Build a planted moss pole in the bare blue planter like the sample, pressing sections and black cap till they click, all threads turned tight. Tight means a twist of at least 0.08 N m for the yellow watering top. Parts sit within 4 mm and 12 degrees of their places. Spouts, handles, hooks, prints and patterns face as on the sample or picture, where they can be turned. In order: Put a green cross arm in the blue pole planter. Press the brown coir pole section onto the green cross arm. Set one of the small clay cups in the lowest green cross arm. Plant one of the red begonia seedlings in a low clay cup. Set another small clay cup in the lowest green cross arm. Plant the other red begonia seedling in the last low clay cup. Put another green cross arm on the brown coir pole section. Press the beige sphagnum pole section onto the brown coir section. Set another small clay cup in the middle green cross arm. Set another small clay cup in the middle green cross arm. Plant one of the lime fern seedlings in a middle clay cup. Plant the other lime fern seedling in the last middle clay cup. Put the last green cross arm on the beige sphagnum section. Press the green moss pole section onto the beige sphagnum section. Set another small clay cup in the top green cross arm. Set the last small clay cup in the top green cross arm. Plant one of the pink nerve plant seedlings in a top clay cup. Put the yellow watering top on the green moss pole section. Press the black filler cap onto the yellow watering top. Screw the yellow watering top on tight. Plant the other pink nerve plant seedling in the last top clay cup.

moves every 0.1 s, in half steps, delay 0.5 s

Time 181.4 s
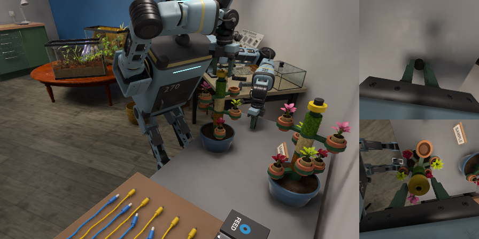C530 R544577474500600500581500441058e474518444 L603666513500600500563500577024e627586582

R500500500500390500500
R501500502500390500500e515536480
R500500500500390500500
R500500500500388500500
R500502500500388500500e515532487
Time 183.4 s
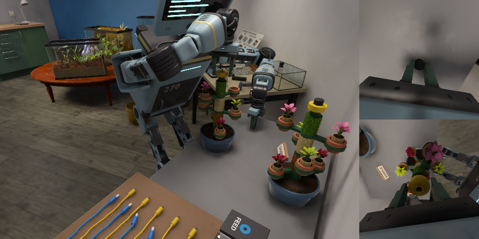C530 R544577474500600501407500538058e488549429 L603666513500600500563500577024e627586582

hold
R500500500500496500500
R500500500500500500488
hold
hold
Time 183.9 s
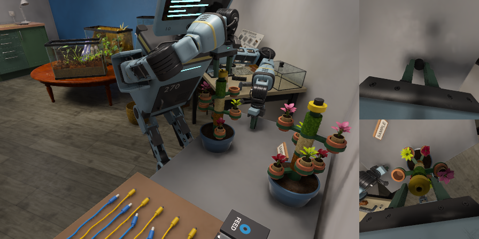C530 R544577474500600501423500437058e489549429 L603666513500600500563500577024e627586582

R500500500500500500497
hold
hold
R500500500500506500496e496492501
R500500500500542500509e485470503
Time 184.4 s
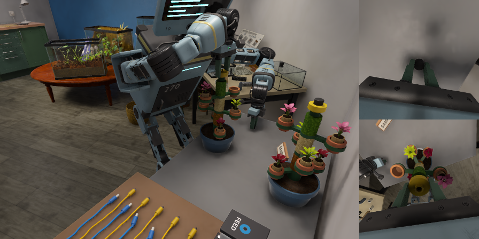C530 R544577474499600501430500428047e489550429 L603666513500600500563500577024e627586582

R500502500500584500500
R500502500500606500500e481466504
R500502500500610500500
R500502500500612500500
R500502500500610500500e484468509
R500502500500610500500
R499502498500610500500e485466513
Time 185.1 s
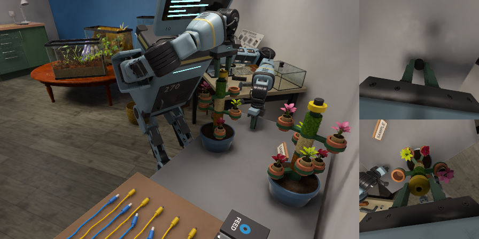C530 R544577474499600501416500445047e487546430 L603666513500600500564500577024e627586582

R500502500501610502500
R500502500501612502500e485464517
R502500499500612500500
R499500498500610500500e485464520
R499500498500610500500
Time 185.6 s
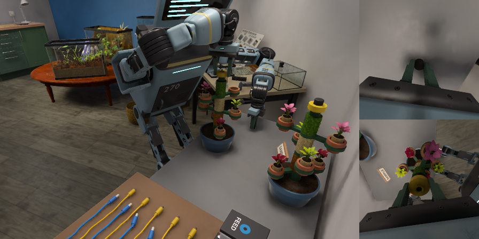C530 R544577474500600501415500553047e482537432 L603666513500600500563500577024e627586582

R500500500500610500500e485464525
R502500499498608501500
R502500499498604501500e493478517
R499500498499600498500e498494504
R499500498499600498500e499504496
